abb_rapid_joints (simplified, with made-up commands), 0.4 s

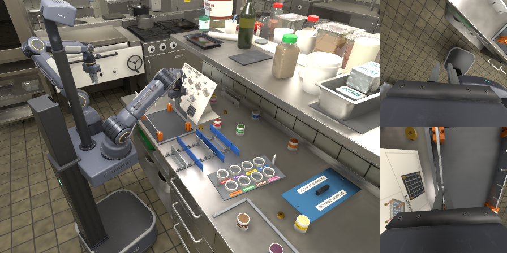R joints -6 58 23 67 -41 71 143, 581 -55 123, 0 0 -100, -97 25 0, 3. L joints -19 -18 -39 116 -31 74 6, 259 400 250, 0 0 -100, 30 -96 1, 18. Torso joints 580. Base. Camera -381 -1156 1009, 57 58 -59, 71 -70 0
T_ROB_R: MoveAbsJ [-5.5,58.0,23.1,66.6,-41.1,70.8,142.6], v10, fine, tool0;
T_ROB_R: g_MoveTo 3.4;
T_ROB_L: MoveAbsJ [-19.4,-17.8,-38.7,115.9,-31.1,73.7,6.4], v10, fine, tool0;
T_ROB_L: g_MoveTo 18.4;
Set_torso [579.7];
Set_base [0.0,0.0,0.0];

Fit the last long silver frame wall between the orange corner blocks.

T_ROB_R: MoveAbsJ [-5.0,58.4,23.1,66.2,-40.8,70.7,142.0], v10, fine, tool0;
T_ROB_R: g_MoveTo 0.0;
T_ROB_L: MoveAbsJ [-19.4,-17.8,-38.7,115.9,-31.1,73.6,6.4], v10, fine, tool0;
